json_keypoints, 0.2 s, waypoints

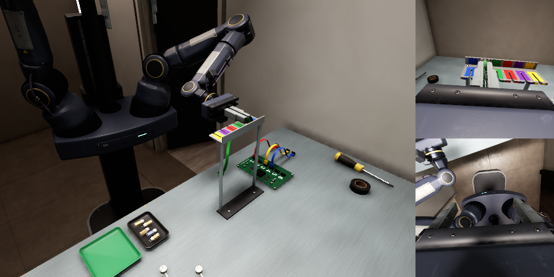R 305 47 497, 0 0 -100, 0 -100 0, 110. L 548 251 261, 98 18 0, 18 -98 0, 5. Camera 1068 -177 617, -73 43 -53, 52 86 -1
{"right": {"points": [305.4, 47.5, 617.5, 305.1, 112.3, 497.4, 305.2, -17.7, 497.6]}, "left": {"points": [430.1, 228.4, 261.4, 550.4, 238.3, 261.3, 545.8, 262.8, 261.2]}}

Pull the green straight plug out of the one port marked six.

{"right": {"points": [305.3, 47.4, 617.4, 305.2, 112.3, 497.4, 305.2, -17.7, 497.5]}, "left": {"points": [430.1, 228.3, 261.4, 552.2, 227.9, 261.5, 543.8, 272.9, 261.3]}}
